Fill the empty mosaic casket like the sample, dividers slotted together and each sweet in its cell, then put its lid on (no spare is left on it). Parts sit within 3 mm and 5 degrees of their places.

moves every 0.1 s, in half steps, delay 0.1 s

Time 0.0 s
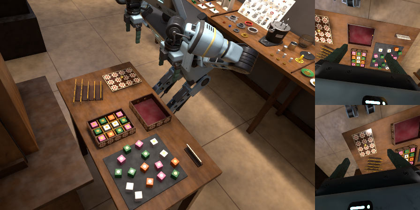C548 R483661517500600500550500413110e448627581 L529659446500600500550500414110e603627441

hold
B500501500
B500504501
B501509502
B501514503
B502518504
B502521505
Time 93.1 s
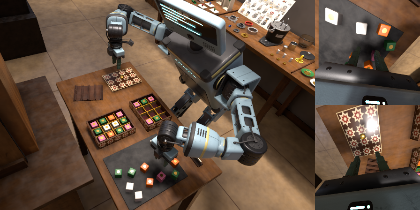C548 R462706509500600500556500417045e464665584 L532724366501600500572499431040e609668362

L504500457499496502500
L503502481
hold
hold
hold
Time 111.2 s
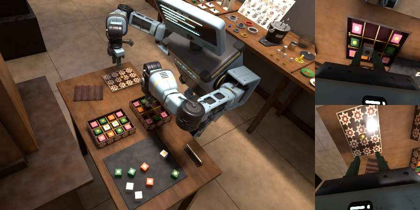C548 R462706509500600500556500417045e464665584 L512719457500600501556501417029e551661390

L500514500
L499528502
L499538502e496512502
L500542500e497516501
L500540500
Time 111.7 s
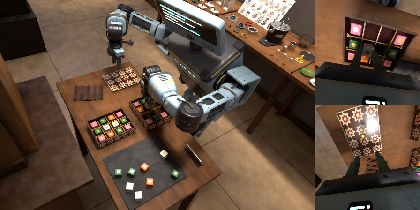C548 R462706509500600500556500417045e464665584 L512728457500600501556501417029e551664390

L500532500
L500518500
L500508500500500500514
L500502500
hold
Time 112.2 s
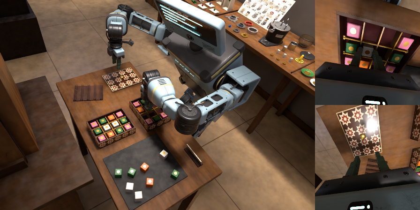C548 R462706509500600500556500417045e464665584 L512732457500600501556501417043e550667390

hold
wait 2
L500480500
L502460494500500500497
L512454470500496500500
L524460440500492500500
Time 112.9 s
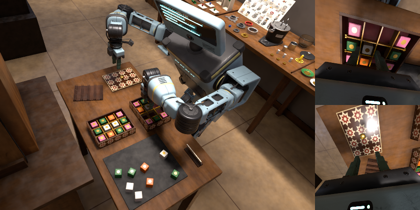C548 R462706509500600500556500417045e464665584 L513726456500600501556501417040e553664387

L531478418500488500500e564484444
Re502498501 L536494407498486499500e578494441
L538502403498486499500e582504443
L535502404500486500500e588500447
L536506402500488500500
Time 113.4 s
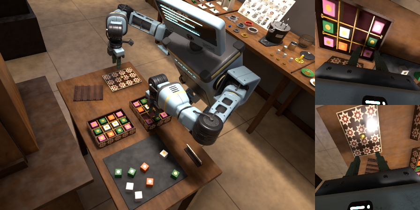C548 R462706509500600500556500417045e464665584 L522723432500600501566501425040e575663372

L536500402498488499500
L538504403499486497500
L535502404498486499500
L535502404498486499500e587506480
L535502404500486500500e581500488
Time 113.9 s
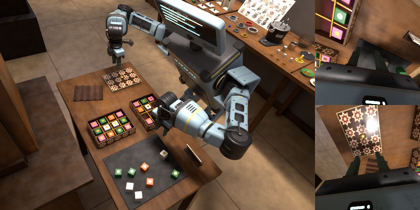C548 R462706509500600500556500417045e464665584 L532723406500600501575500433040e599665363

L535502404500486500500
L535502404498488499500
L536502402498488499500
L535502404498486499500
L535502408498486499500
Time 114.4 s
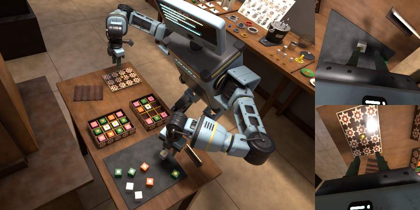C548 R462706509500600500556500417045e464665584 L543724376501600500583499445040e619667362

L530502417499488502500
L523502439499492502500
L514500464498494499500
L505500484
L502500494
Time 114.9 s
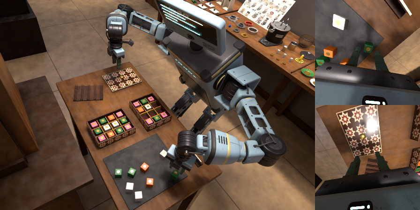C548 R462706509500600500556500417045e464665584 L548724362501600500587499451040e625669363

hold
hold
hold
L499512502e498494499
L499524502
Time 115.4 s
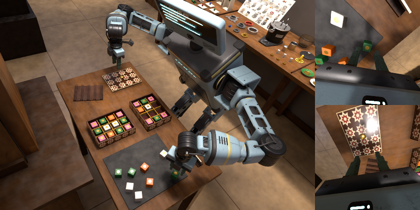C548 R462706509500600500556500417045e464665584 L549726362501600500587499451040e625668363

L499530502
L499530502502500501497
L500522500
L500510500500500500497
L500504500500500500497
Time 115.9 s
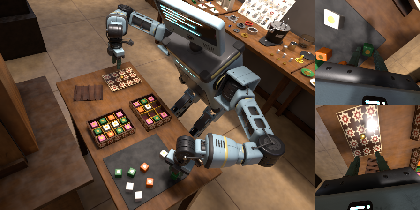C548 R462706509500600500556500417045e464665584 L548731362501600500587499451037e625670363

hold
L500500500500500500497
hold
L500500500500500500497
hold
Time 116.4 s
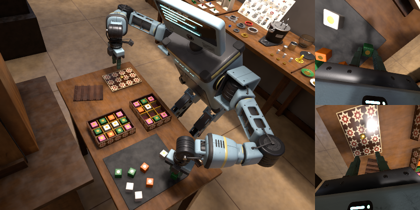C548 R462706509500600500556500417045e464665584 L548731362501600500587499451030e625670363

L500496500500500500497
L500476500
L500454504
L495440523500504500497
L489440547500508500500
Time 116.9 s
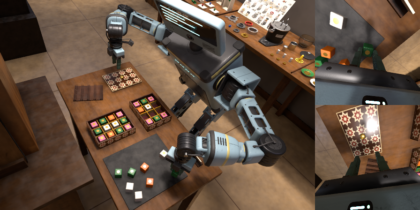C548 R462706509500600500556500417045e464665584 L547721365501600500586500449029e625668363

L480462575500510500500
L475488595500512500500e461486499
L474500604500514500500e452486498
L473502606500514500500e444488498
L474502607501514498500e433490500
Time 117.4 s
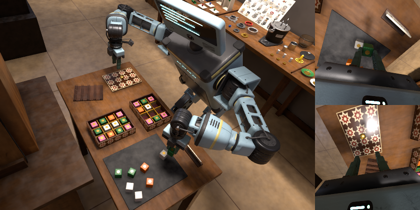C548 R462706509500600500556500417045e464665584 L541718392501600500579499439029e614664362

L473502606503514499500e426488505
L473502606502512501500
L473502606502512501500
L473500606502514501500
L473500606502514501500
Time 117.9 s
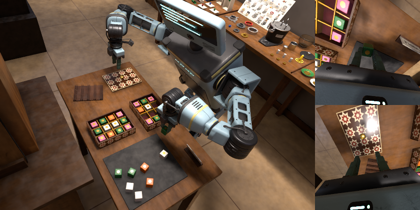C548 R462706509500600500556500417045e464665584 L533718421500600501571500429029e590661366

L474502604500514500500e402488537
L474502604501514498500e402486546
L473500606503514499500e403492554
L471500605502514501500e408490562
Re500500500 L474502600502514501500
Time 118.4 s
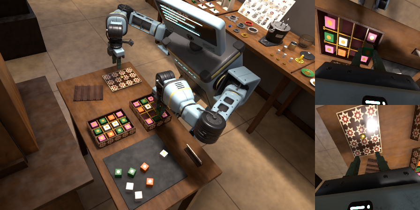C548 R462706509500600500556500417045e464666584 L526719448501600501562501421029e563658379

L477500592502512501500
L482500569502508501500
L489502543500506500500
L493500519
hold
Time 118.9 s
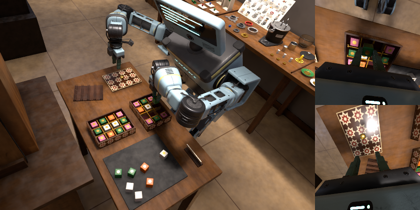C548 R462706509500600500556500417045e464665584 L522719464500600501556501417029e550657392

L500500500502500501500
hold
hold
L501512498
L501528498497500501500
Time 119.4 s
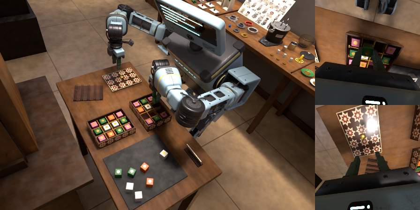C548 R462706509500600500556500417045e464665584 L522720464500600502556502417029e551658391

L500540500
L499544502
L500540500
L500532500
L500518500
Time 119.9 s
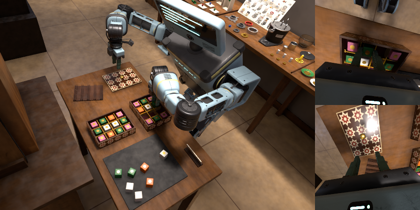C548 R462706509500600500556500417045e464665584 L522731464500600501556501417029e549664392

L500508500500500500514
hold
hold
hold
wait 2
L500478500
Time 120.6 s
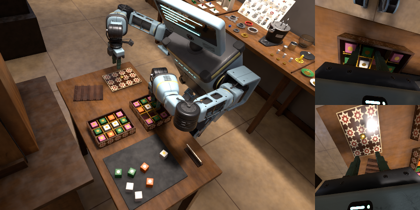C548 R462706509500600500556500417045e464665584 L522732464500600501556501417043e549665392

L499458494500498500497
L493454467500494500500
L487462435500490500500
L482478410500486500500
L479494399500482500500
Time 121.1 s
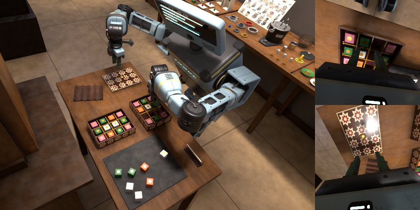C548 R462706509500600500556500417045e464665584 L520722454500600501560501420040e558660384

L479502396500482500500e558500454
L477504395500482500500
L476502397500482500500
L479504396498482499500
L479504396498482499500
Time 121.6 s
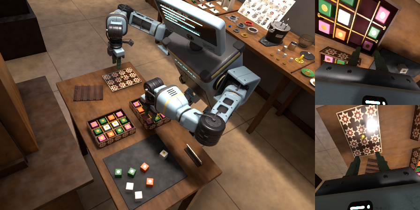C548 R462706509500600500556500417045e464665584 L513723423500600501574501433040e573662373

L477502395498482499500
L476502397500484500500e527500487
L478502398499484502500
L478502398499482502500
L479504396498482499500
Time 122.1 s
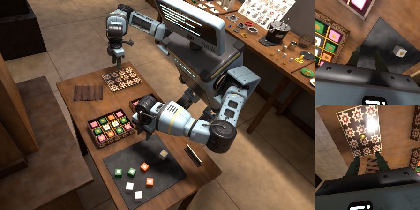C548 R462706509500600500556500417045e464665584 L508723397500600501583500445040e580664369

L477502395498482499500
L476500397499482502500
L477502402499484502500e488502504
L481502412498486499500e480502509
L485500434498488499500e483504508
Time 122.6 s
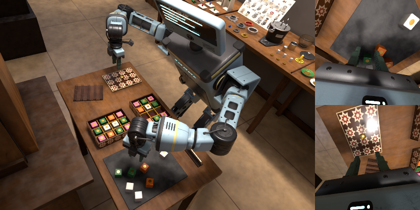C548 R462706509500600500556500417045e464665584 L502724369501600500591499459040e578666369

L490500460499492502500e492500505
L495504482
hold
L500500500
hold
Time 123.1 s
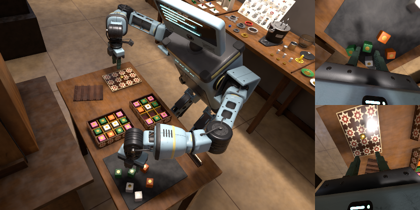C548 R462706509500600500556500417045e464665584 L500724361501600500593499464040e577666370

hold
hold
L500512500
L499524497
L499530497
L499528497500500500497
